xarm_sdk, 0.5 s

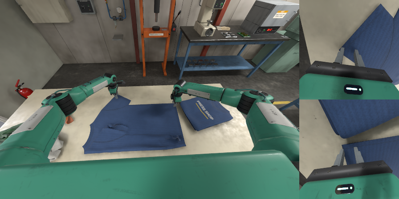R 624 -241 830, 1 0 -100, -100 1 -1, 32. L 744 268 819, -1 -1 -100, -100 0 1, 32. Base. Head -3 52. Camera 132 -4 1525, 62 -3 -79, -5 -100 0
right.set_servo_cartesian([623.9, -240.8, 829.6, -179.7, 0.0, -90.4])
right.set_gripper_position(249)
left.set_servo_cartesian([744.3, 267.9, 819.5, 179.6, -0.3, -90.1])
left.set_gripper_position(248)
base.move(0.0, 0.0, 0.0)
head.move(-2.9, 51.6)

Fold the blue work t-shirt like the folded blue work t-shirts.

right.set_servo_cartesian([623.5, -243.2, 818.0, -179.7, 0.0, -90.4])
left.set_servo_cartesian([749.2, 267.8, 808.7, 179.6, -0.3, -90.1])
base.move(0.1, 0.0, 0.0)
head.move(-3.0, 51.5)
